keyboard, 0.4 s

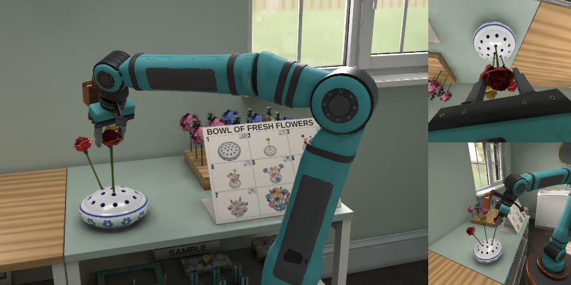R -292 377 1233, -22 89 40, -80 8 -60, 55. Base. Camera 1423, 0 30 95, 100 1 0

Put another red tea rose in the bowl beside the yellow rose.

> a2 f34 w10 x3
